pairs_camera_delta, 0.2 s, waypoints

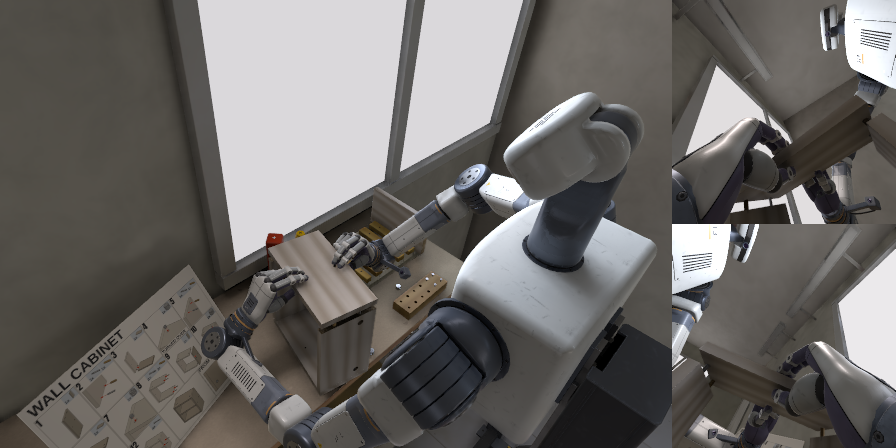R 7 99 1076, -66 45 -61, 4 -78 -62, 10, tips 16 34 124, 24 59 126, 7 60 125, -10 43 56, -22 42 51. L -80 128 1033, 80 -34 49, -5 78 63, 10, tips 14 -33 125, 24 -58 125, 7 -58 126, -10 -43 56, -22 -42 51. Base. Camera 1031, 4 -77 -64

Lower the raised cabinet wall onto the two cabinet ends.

R: position x=+0 y=+2 z=+2 rotation rx=+0.2 ry=-0.2 rz=+0.3 grip=-10 thumb thumb_x=+3 thumb_y=+25 thumb_z=-10 index index_x=-3 index_y=-14 index_z=-5 middle middle_x=-1 middle_y=-10 middle_z=-5 ring ring_x=+0 ring_y=+0 ring_z=+0 little little_x=+1 little_y=-1 little_z=+0 | L: position x=+0 y=+2 z=+2 rotation rx=+0.1 ry=+0.1 rz=+0.1 grip=-10 thumb thumb_x=+3 thumb_y=-27 thumb_z=-11 index index_x=-2 index_y=+13 index_z=-5 middle middle_x=-1 middle_y=+12 middle_z=-5 ring ring_x=+0 ring_y=+0 ring_z=+0 little little_x=+1 little_y=+1 little_z=+1 | base forward=+0 left=-1 turn_left=+0.0
